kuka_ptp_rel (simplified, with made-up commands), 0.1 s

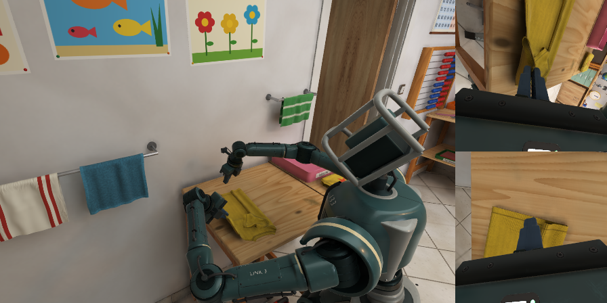R joints 89 17 -85 61 71 -79 45, 657 -110 87, 36 -1 -93, 0 -100 1, 0. L joints 68 42 -62 89 109 -77 23, 496 101 93, -8 -68 -73, -28 -68 68, 4. Torso joints 342. Base. Camera -16 735 762, 56 -71 -43, -78 -62 1

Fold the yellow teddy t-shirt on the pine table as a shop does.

R: PTP_REL {A1 0.01, A2 0.02, A3 0.02, A4 -0.03, A5 0.02, A6 -0.01, A7 -0.05}
R: GRIP(0.4)
L: PTP_REL {A1 1.50, A2 -0.70, A3 -1.01, A4 1.54, A5 -2.23, A6 -0.39, A7 2.82}
L: GRIP(6.5)
